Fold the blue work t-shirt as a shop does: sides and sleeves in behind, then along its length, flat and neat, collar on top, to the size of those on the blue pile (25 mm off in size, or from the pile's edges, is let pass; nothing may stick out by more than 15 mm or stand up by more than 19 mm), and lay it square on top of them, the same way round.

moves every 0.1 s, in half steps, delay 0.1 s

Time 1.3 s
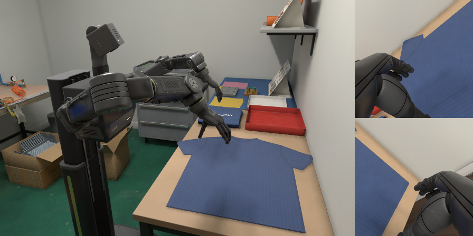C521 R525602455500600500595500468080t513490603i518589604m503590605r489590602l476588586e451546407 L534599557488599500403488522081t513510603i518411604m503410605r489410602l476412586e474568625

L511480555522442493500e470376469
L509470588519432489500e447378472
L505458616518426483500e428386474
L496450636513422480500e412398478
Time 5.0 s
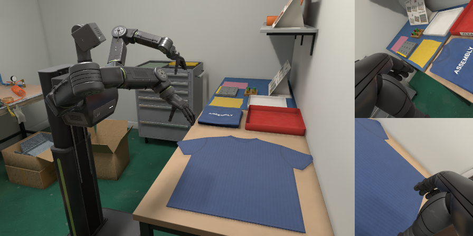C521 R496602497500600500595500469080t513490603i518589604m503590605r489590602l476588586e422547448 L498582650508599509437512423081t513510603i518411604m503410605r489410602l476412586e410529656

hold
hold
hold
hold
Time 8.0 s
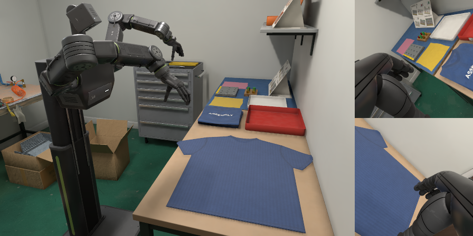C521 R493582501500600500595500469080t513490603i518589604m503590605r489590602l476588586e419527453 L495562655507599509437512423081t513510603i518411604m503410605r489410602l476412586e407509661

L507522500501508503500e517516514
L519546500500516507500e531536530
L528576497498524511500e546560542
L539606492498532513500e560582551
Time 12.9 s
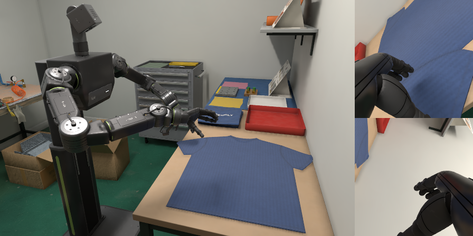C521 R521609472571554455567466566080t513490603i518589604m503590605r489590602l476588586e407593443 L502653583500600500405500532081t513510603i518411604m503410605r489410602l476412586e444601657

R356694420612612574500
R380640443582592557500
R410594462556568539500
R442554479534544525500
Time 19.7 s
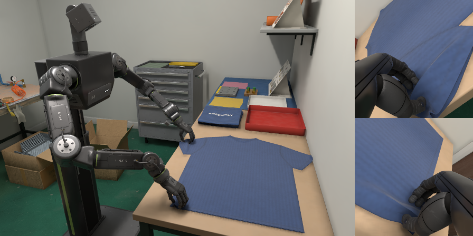C521 R491671455500600500595499468017t514530601i517558604m504562604r490560602l477562591e396610450 L505671585500600500405500532018t514471602i518442604m503439604r490440602l477438592e442607653

R494502501t500501500i500496500r500495500l500495500 Lt500498500i500505499m500504500r500506500l500505500
Rt500497502m500498501r500496500l500496500 L497502501t499504502i500501501r500505500l500505500
R496504499t499495502i500500501r500496500l500496500 L497504501t499506502r500504500l500504500
R497506501t499494502 Lt499506502m500501501r500503500l500504500
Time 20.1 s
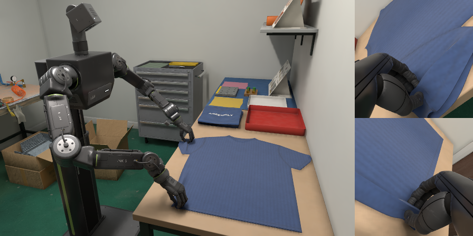C521 R491671455500600500595499469010t514532601i517554604m504557604r490555602l477557591e396610450 L505671585500600500405500532009t514467602i517447604m503444604r490446602l477444592e442607653

Rt499495502r500498500l500498500 L497504501t499505502i500499501
Rt500496502i500501501r500498500l500498500 Lt500504502r500502500
Rt500497501m500500501 Lt500503501i500498501
Rt500497501i500502501r500501500l500501500 Lt500504501m500500501r500499500l500498500
R497506501t500495501i500503501m500501501r500504500l500504500 Lt500506501i500496501m500498501r500495500l500495500
Rt500494501i500504501r500506500l500506500 Lt500506501r500493500l500493500
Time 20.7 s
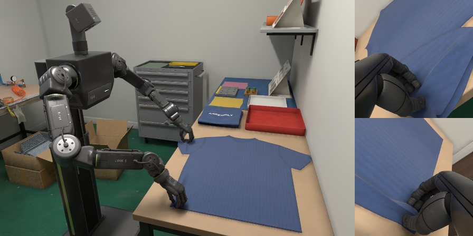C521 R491671455501600500595499468016t513527604i517554605m504557605r490552602l477554591e396610450 L505671585500600500405501532014t513473604i517447605m503445605r490449602l477447592e442607653

R497504501 Lt500506501i501495501
R497506501t500495501i500505501 Lt500506500i501495500m500497500
Rt500499500i500502500r500498500l500498500 L497504501t500503501i501497501m500500501r500501500l500501500
R497506501m500498500r500498500l500498500
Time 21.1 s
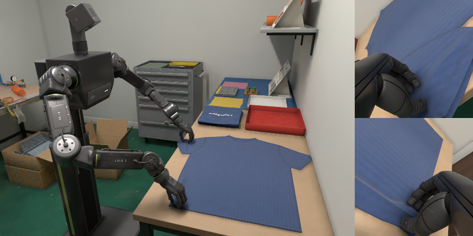C521 R491671455501600500595499469021t513523604i517555605m504557605r490558602l477559591e396610450 L505671585500600500405500532020t513477604i518445605m503444605r490442602l477440592e442607653

Rt500502500m499500500r500497500l500498500 Lt500497500i500501500m500500501r500505500l500506500
R497504501t500507499i500498500m500499500r500496500l500496500 Lt501489498i500505499m500502499r500506500l500506500
Rt501512497i500495499m500498499 Lt501487497i499506498m500503499l500505500
Rt501515495i500493498m500497499 Lt500493498i500504499r500503500
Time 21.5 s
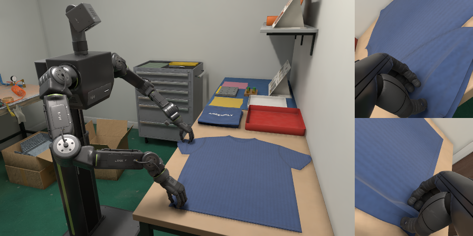C521 R491671455500600500595500469019t513524604i517555605m503556605r490555602l477557591e396610450 L505671585500600500405500532017t513475604i518445605m503444605r490447602l477445592e442607653

Rt501514495i500492498m500496499r500498500l500498500 Lt500496499i500503500m500502500r500502500l500502500
R496504499t501513495i500492498m500496499 L497502501i500502500r500502500
Rr500498500 Lm500501500l500502500
Rt501507498l500498500 L497504501t499500500m500501500r500502500
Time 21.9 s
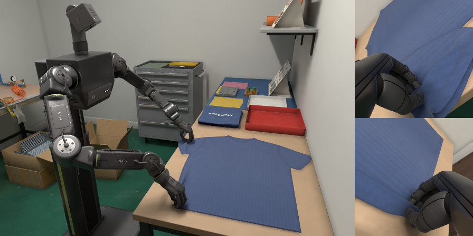C521 R491671455500600500595500469002t514537601i518551604m503553604r490551602l477553591e396610450 L505671585500600500405500532005t514466602i518450604m504447604r490450602l476449592e442607653

R497506501t500504499i500495499m500498500r500498500 Lt499502501l500502500
Rt500501500i500496500l500498500 Lt499503501i500500501
Rt499499501i500498500m500499501r500498500 Lt500504502i500499501m500500501
Rt499497501i500499500m500500501l500499500 Lt500504501r500501500
Rt499500500i500498499m500499500r500498500l500499500 L497506501t500501500i500501500m500501500l500501500
Ri500498500 Lm500501500r500502500
Rt500505499i500497500m500499500 L497504501t500498500m500501500r500501500
R496504502t501513495i499492498m500497499 Lt501491497i500505498m500503499
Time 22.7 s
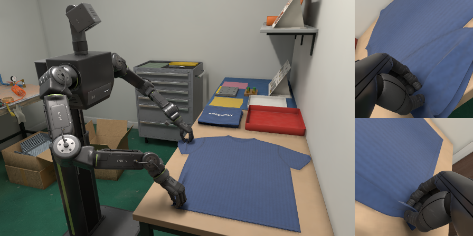C521 R491671455501600500595499468004t513534602i518550604m503551604r490548602l476550591e396610450 L505671585500600500405501532007t513469603i517451605m504449604r490453602l476452592e442607653

Rt502519491i499489496m500494498l500499500 Lt502483494i500509497m500505499
Rt502517492r500499500 Lt502484493
R496506499t503520490i500487495m500494498r500498500l500498500 L497504501t502483491i499510496m500505498r500501500l501501500
Rt503523488i500485494m501493498 Lt502479489i499513495m500506498
Rt504524486i500484493m501493497 Lt503477487i499514494
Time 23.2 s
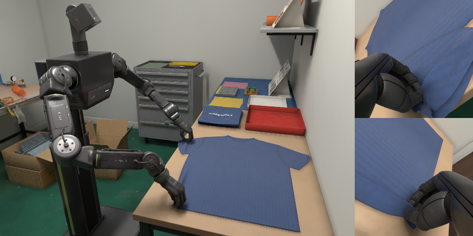C521 R491671455501600500595499469001t513536602i517549604m503550604r490547603l476549591e396610450 L505671585500600500405500532000t514464602i518452604m503452604r490454602l476452592e442607653

Rt503526485i499483493m500492497 Lt503476486i499515494m501506498r500501500l500501500
Rt503526485r500498500l501499500 Lt503475485i499516493m501507497l500502500
Ri497483493 Lr500501500
Rt503526484m501491496 Lt504474485i499517493r500501500
R497506501t503527484i497482492l500499500
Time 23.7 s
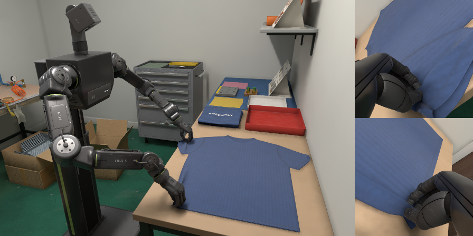C521 R491671455501600500595499468000t514536602i519549605m503549604r490546603l477547591e396610450 L505671585500600500405500532000t514463602i518452604m504453604r490455602l477454592e442607653

Rr500499499 Lr500501500
Lt502475485m500505498r500502500l500501500
Ri492487494l500499500 Li492514494l500502500
Ri493489495m500491497r500499500
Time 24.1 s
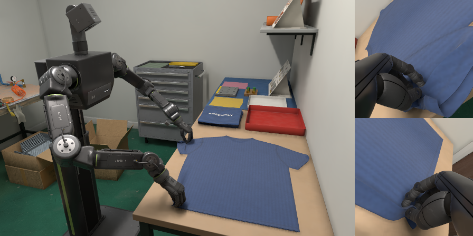C521 R491671455500600500595499469000t513537602i524544603m504549604r490545602l477546591e396610450 L505671585500600500405500532000t514460601i525455604m504456603r490457602l477455592e442607653

Ri495487494
Ri498484493 Lm500506498
Rr500499500
R497504501t506526484i494488494m500490496l500499500 Lt503476486r500501500
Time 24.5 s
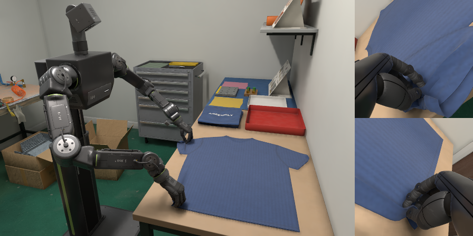C521 R491671455500600500595499469000t511538602i523544604m504549604r490544602l477545591e396610450 L505671585500600500405500532000t514460601i524455604m504456603r490458602l477456592e442607653

Rr500499500 Li492515493
R494502501 L496502499t503476485l500501500
R492498502i493489495r500499500 L493496500502500501500m501506497
R486494503 L488492504i494517492
R480490506i494488494 L481486507
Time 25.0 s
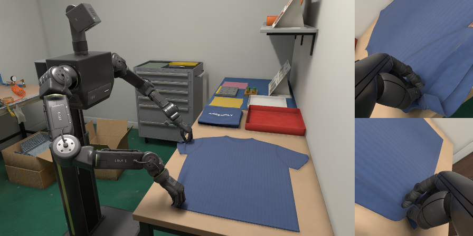C521 R491671455500600500595500469000t511539602i522544604m503549605r490544603l477544591e396610450 L505671585500600500405500532000t513459601i521454605m503456603r490459602l477457592e442607653

R470488509502500501500t507525485i497485493 L473482508m500507497
R463486512i499484492 L466482511
R458490513m502488495 L461486512
R452494514r500498499 L457492515
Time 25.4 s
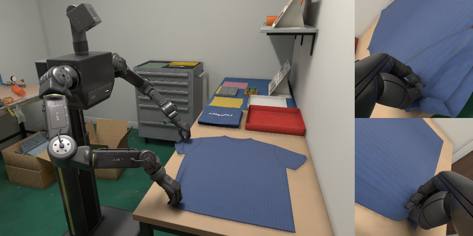C521 R487670456500600500595500469000t508539601i518545605m502551605r489544603l477544591e392609448 L501669586500600500405500532000t512459601i521454605m503456603r490459602l477457592e440606656

R449496516 L454496515t505476485i495518491r500501500
R445498519 L450498518
R442498519 L449498516
R442500519 L446500517i496519491
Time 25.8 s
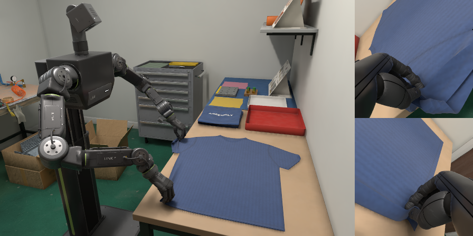C521 R479669459500600500595500469000t508539601i518545605m503551606r489543602l477544591e385609446 L494668588500600500405500532000t512458601i520453605m503456604r490459602l477457592e437603660

R442500519 L446500517
R442500519 L447500518
R443500518 L447500518
R445500519 L450500518l500501500
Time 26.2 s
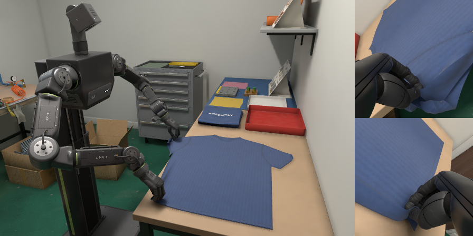C521 R470669462500600500595500468000t508539601i518545605m503551606r489543602l477544591e378608444 L486668591500600500405500532000t511458601i518453605m502456604r490460602l477457592e433600664

R449498516 L453500517
R453498517e471486490 L457498515
R458498513e475486491 L461498512
R463500512e481488492 L467500510
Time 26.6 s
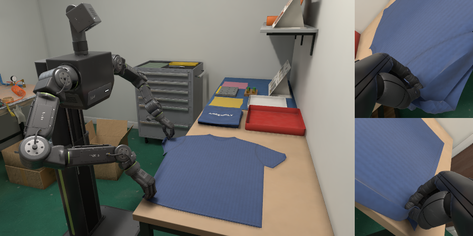C521 R461669465500600500595500468000t508539601i518545605m503551606r489543602l477544591e371606442 L478668594500600500405500532000t511458601i518453605m502456604r490460602l477458592e430597667

R473500508 L474500507
R480500508 L481500507
R487500506
hold
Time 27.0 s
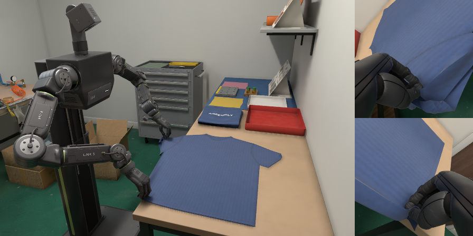C521 R457669466500600500595500469000t508539601i518545605m503551606r489543602l477544591e368605441 L474668595500600500405500532000t511458601i518453605m502456604r490460602l477458592e428595669

L497498501
hold
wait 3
R498496499 L497490501
R498492499 L500480500
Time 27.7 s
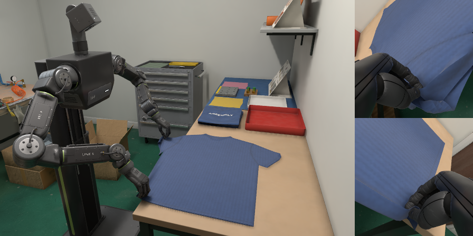C521 R456669467500600500595500469000t508539601i518545605m503551606r489543602l477544591e368605441 L473668595500600500405500532000t511458601i518453605m502456604r490460602l477458592e428595669

R498488499501500503500 L500470500502500501500
R500486500 L503464499501500503500
R503484499501500506500 L507458497
R504482498501500506500 L512454496501500503500
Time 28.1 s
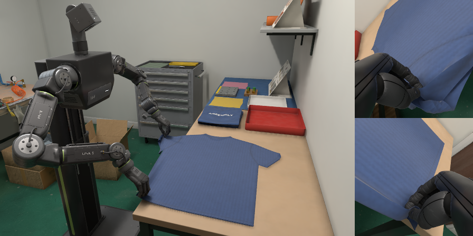C521 R456667467499600501595501469000t508539601i518545605m503551606r489543602l477544591e368604441 L473664595499600501405499532000t511458601i518453605m502456604r490460602l477458592e429593670

R506482499503500507500 L519448493502500504500
R507480497503500507500 L524446492501500506500
R509480497503500509500 L531444489501500506500
R512478496503500509500 L538442486501500506500
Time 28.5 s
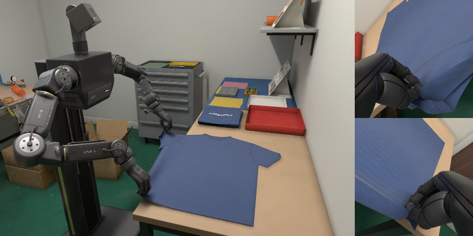C521 R457665466495600502595505468000t508539601i518545605m503551606r489543602l477544591e370603440 L476656594497600501405497532000t511458601i518453605m502456604r490460602l477458592e432589670

R516478494504500512500 L546442485503500507500
R519480493504500512500 L555444481503500507500e538506479
R521482490504502512500 L564448480503500507500
R524482492504500512500 L571452475503500507500
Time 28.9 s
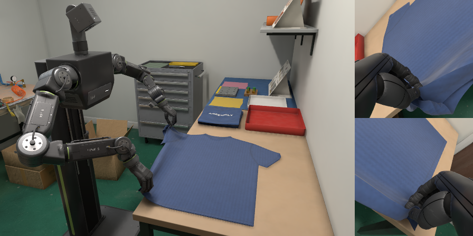C521 R459661466489599504594512469000t508539601i518545605m503551606r489543602l477544591e374602440 L483647592493600503405493531000t511458601i518453605m502456604r490460602l477458592e437589668

R525484490504500512500 L578458472503500507500
R528486490504500512500 L584464471502500508500e556526448
R529490488504500512500 L587472469502500508500e564512446
R531492489504500512500 L590480468503500507500e571496444
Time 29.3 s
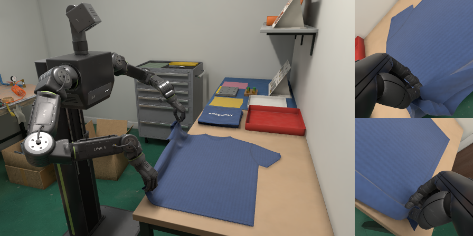C521 R463659464482598506593519469000t508539601i518545605m503551606r489543602l477544591e379603440 L496640588489599504406488531000t511458601i518453606m502456604r490460602l477458592e445593661

R531496489505500515500 L593490468503500507500e572488442
R533498490505500515500 L595498469503500507500e571484439
R531502489505500515500e548498510 L594508471503500507500e566486436
R531504489504500512500e549494509 L591516471501500506500e558496430
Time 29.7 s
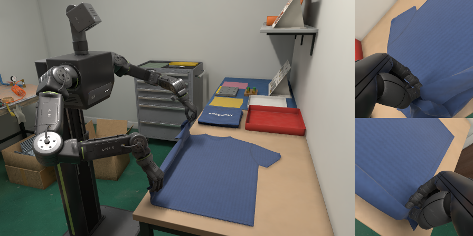C521 R468658462474596509591527469000t508539601i518545605m503551606r489543602l477544591e386603442 L511638582484598506407483531000t511458601i518453606m502455604r490460602l477458592e456592652

R528508490504500512500e547490509 L585524472501500506500
R525510490504500512500e546492511 L580532473501500506500
R524512492504500512500e546492511 L573540476502500504500
R522514493503500509500e543492511 L565546478504500505500
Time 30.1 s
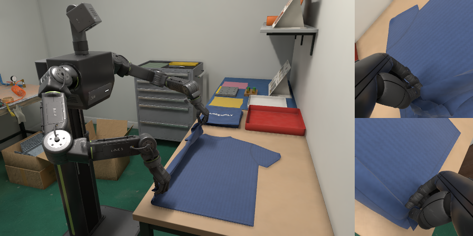C521 R473660461467594511589535470000t508539601i518545605m503551606r489543602l477544591e394602443 L526642578479598507408478531000t511458601i518453606m502455604r490460602l477458592e465592641

R519516493503500509500e540492512 L555550481504500505500
R515518495503500509500e537492513 L546554485502500504500
R512518496503500509500e536492511 L539554488502500504500
R509518497503500509500t509525485e533494512 L531556489
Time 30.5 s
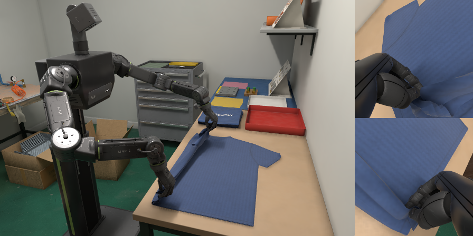C521 R477662459461591513586541471000t508539601i518545605m503551606r489542602l477544591e400601445 L536649574475597508409474531000t511458601i518453606m502455604r490460602l477458592e470594629

R508516496502500508500e529494510 L523554494502500504500
R505516496503500507500e527494510 L518552495
R504514498501500506500e522496510 L512546496
R501512498 L507542497502500501500
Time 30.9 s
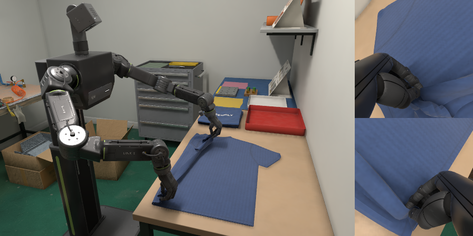C521 R478665459456589515584546472000t508540601i518545605m503551606r489542602l477544591e405600446 L541658573473596509409471531000t511458601i518453606m502455604r490460602l477458592e471596620

R500512500501500503500 L503536499
R499510502 L500530500
R499506502
L497510501
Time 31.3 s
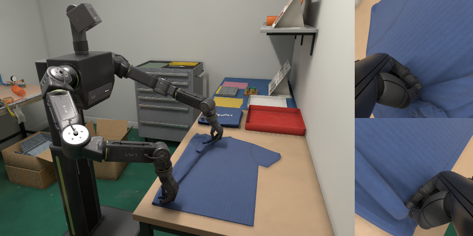C521 R479668459455588516583548472000t508540601i518545605m503551606r489542602l477544591e406600447 L542665572472595510410470531000t511458601i518453606m502455604r490460602l477458592e472598614

hold
hold
hold
hold
hold
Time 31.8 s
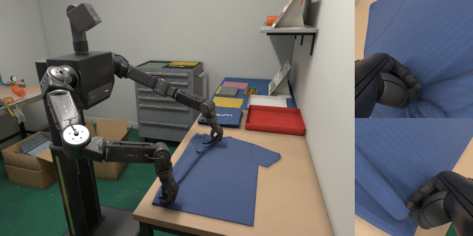C521 R479668459455588516583548472000t508540601i518545605m503551606r489542602l477544591e406600448 L542666572472596510409470530000t511458601i518453606m502455604r490460602l477458592e471598614

R497500501
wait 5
R499498502t508523487i499485493m501488495r500501500 L499498502t505479487i498518491l500499500
R502498501t506510496i499493497m500492497r500503500l500503500 L502498501t503491496i499511496m501503499r500496500l500496500
R503496499t505495502i500501500m500497499r500506500l500506500 L503498499t502507502i499501499m501497501r500493500l500493500
R504496498t505490503i500504500m500499499r500507500 L506498499t501512503i498499499m501496501
R506496499t506486503i500507500m501502499r500508500l500506500 L506498499t501518503i498495499m501492501r500493500l500494500
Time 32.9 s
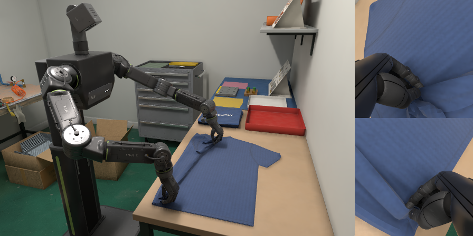C521 R479668459455588516583548472000t508539602i518546605m503551606r489545602l477547591e407600448 L543666572472595510409470530000t512458601i519452606m503455604r490456602l477455592e472598613

R506496499t505490502i500505501m501500500r500503500 L507498497t500513503i499498500m501496501r500496500l500496500
R508496498t501491500i500508500m500505500r500505500l500507500 L506498499t500510501i500494500m500494500r500492500l500494500
R508494498t499497500i500503500m500502500r500503500l500504500 L507498497t500502500i500497500m500498500r500495500l500495500
R508494498t499496500i500505500m500506500r500506500l500506500 L507498497t500504500i500494500m500494500r500493500l500492500
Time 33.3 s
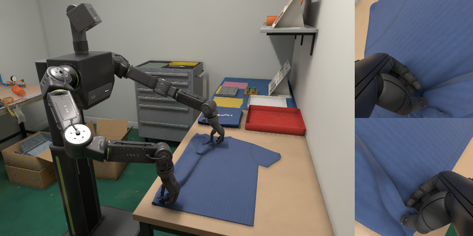C521 R480668458455588516583548472015t514525605i518553606m504552605r489552602l477554591e408600448 L544666572472595510409470530015t513475605i517448605m504448606r490449602l477448592e472597610

R507496497t499499500i500501500m500503500r500503500l500503500 L507498497t500501500i500498501m500498500r500498500l500496500
R506496499t500496500i500504500m500506500r500505500l500505500 L506498499t500505500i500495500m500494500r500494500l500493500
R506496499t500498500i500501500m500502500r500502500l500502500 L504498498t500501500i500499500m500499500r500498500l500498500
R506496499t500495500i500504500m500504500r500505500l500505500 L504498498t500505500i500495500m500495500r500495500l500495500
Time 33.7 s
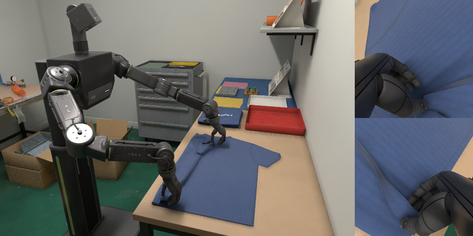C521 R482667458455588516583548472023t513522605i518557605m503557605r489557602l477559591e409599449 L546667571472595510410470530022t513478605i518443606m504443605r490443602l477441592e473597608

Ri500503500m500503500l500503500 L503498499
hold
hold
hold
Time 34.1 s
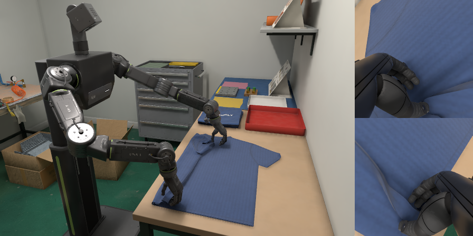C521 R483667457455588516583548472031t513517605i518561605m503561605r489562602l477563592e410599450 L547667571472595510409470530031t513482605i518439606m504438605r490438602l477437592e473596605

hold
hold
hold
L494498501
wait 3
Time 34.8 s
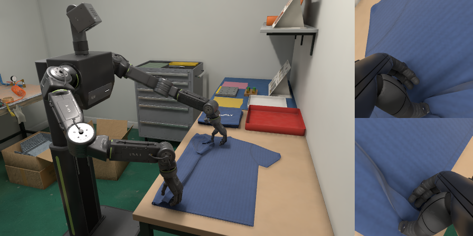C521 R483667457455588516583548472032t513517605i518561605m503562605r489562602l477563592e410599450 L547667571472596510409470530032t513483605i518439606m504438605r490438602l477436592e473596605

R496498499495500489500 L495492504498498499500
R493498500491500477500 L495486504498498496500
R490498501489500469500 L494482506496500492500
R491498503490500465500 L491480506497500491500
R491498503490500465500 L490482508496500488500
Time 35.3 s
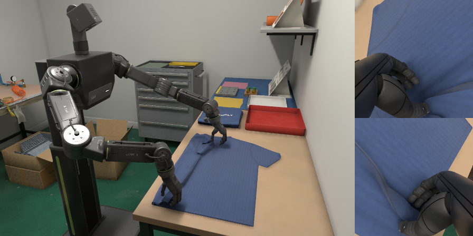C521 R483667457463592512587539470032t513517605i518561605m503562605r489562602l477563592e405600447 L547665571474596509409472530032t513483605i518439606m504438605r490438602l477436592e473597609

R492500502488500463500 L490484508496500488500
R492500502488500463500 L490486508496500488500
R492502502490500465500 L488486507496500488500
R492502502490500465500 L486488507496500488500
